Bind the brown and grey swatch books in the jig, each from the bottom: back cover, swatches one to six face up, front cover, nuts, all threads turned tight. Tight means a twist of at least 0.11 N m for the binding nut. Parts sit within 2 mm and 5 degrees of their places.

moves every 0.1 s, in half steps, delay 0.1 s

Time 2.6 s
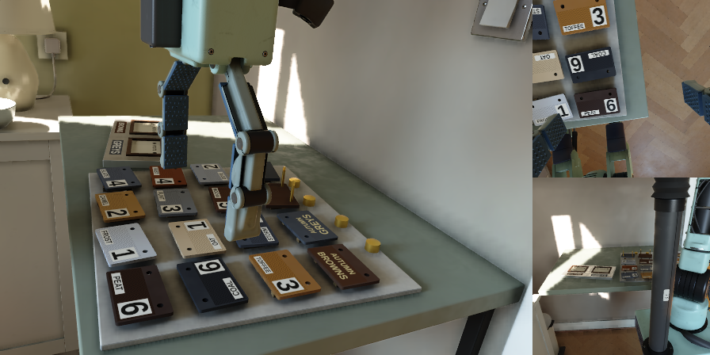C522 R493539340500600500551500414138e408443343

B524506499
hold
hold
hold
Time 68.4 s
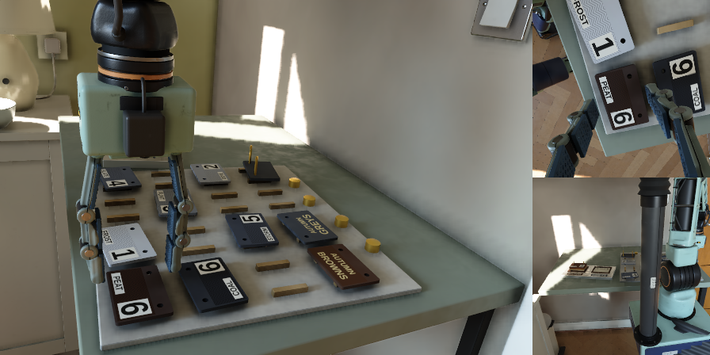C522 R474563346500600500591500541064e404440358

R500500500
hold
R500506500
R502516499e514504517
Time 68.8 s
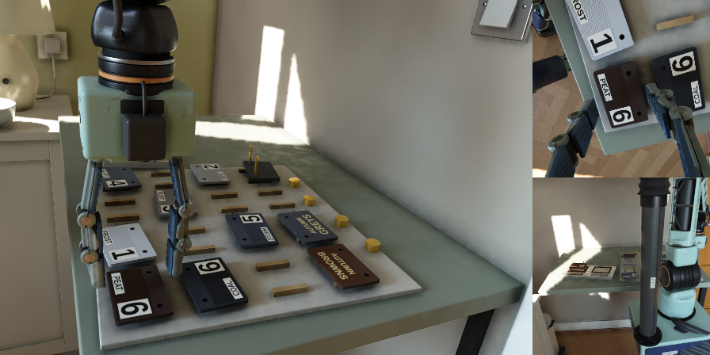C522 R474563346500600500591500541064e404440358

R502524496
R502524499499498498500
R500518497
hold
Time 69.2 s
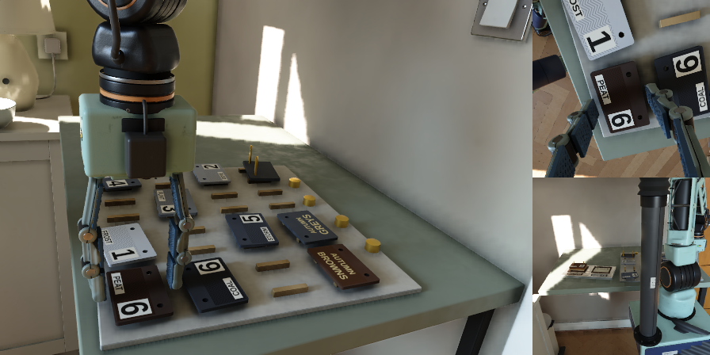C522 R475567346500600499591500541064e408441361

hold
R500500503500500500485
hold
R500500500
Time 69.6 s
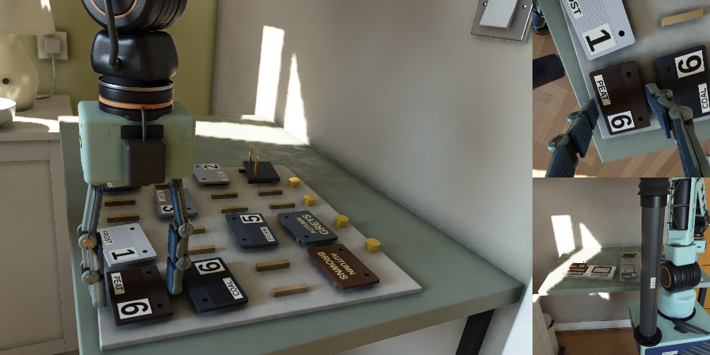C522 R475568346500600499591500541064e408441362

hold
hold
R500500500500500500493
R500498500500500500504
R500480503
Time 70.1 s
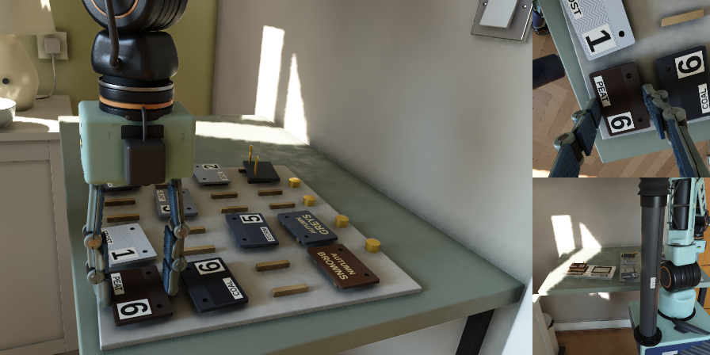C522 R475568346500600499591500541055e408441362

R498460507
R490446532
R484444561
R477458585498502501500
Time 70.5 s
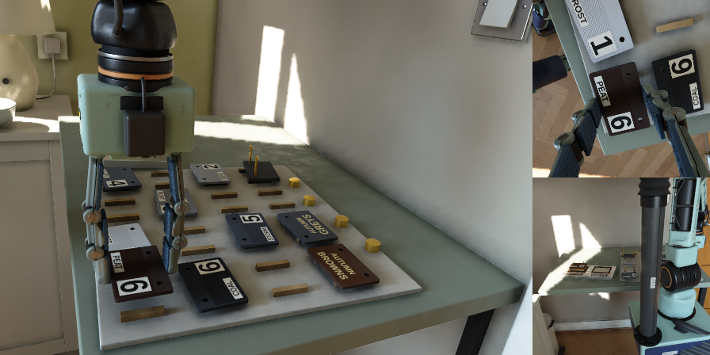C522 R474561349501600499591499541055e401440357

R475480597500504503500
R473494601501504502500
R473500601503504500500
R473500604503504500500
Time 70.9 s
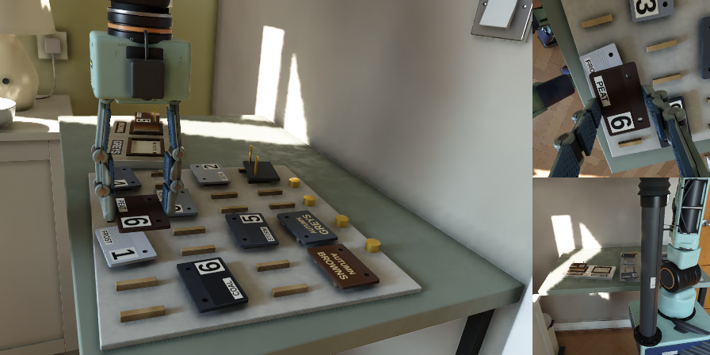C522 R468555372501600498592500539055e395439353

R473500604501504502500
R474500606501504502500
R476500604503504500500
R474500603503504500500
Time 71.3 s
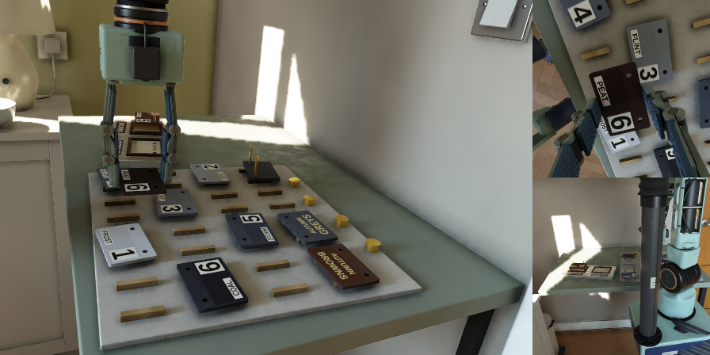C522 R463555395500600498593500536055e397439359

R474500603503504500500
R474500603503506500500
R474500603
R474500606501504502500
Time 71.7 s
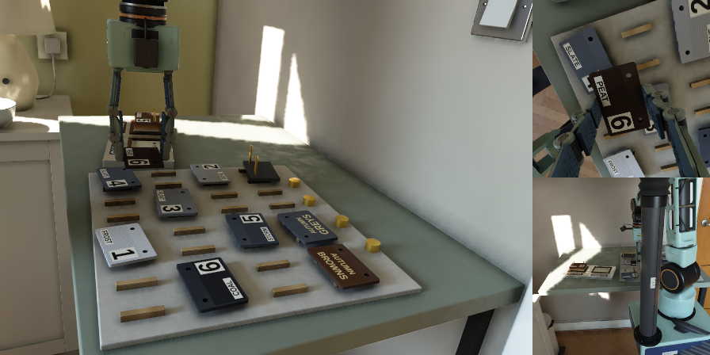C522 R458555415501600499594500533055e399440366

R474500606501504502500e506512563
R474500603502504499500
R474498603502504499500
R476498602503504500500
